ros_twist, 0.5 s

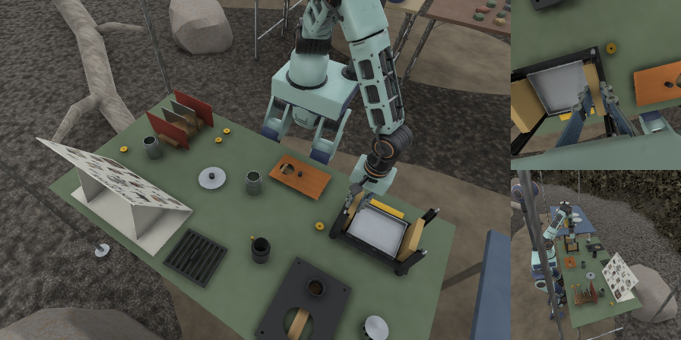R 332 341 117, 1 -1 -100, 0 -100 1, 19. Base. Camera 862 321 866, -50 -33 -80, -54 84 0

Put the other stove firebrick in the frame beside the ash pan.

twist: {linear: {x: 0.000, y: 0.000, z: -0.001}, angular: {x: 0.00, y: 0.00, z: -0.02}}
gripper: {position: 0.036}
cmd_vel: {linear: {x: 0.000, y: 0.000}, angular: {z: 0.000}}
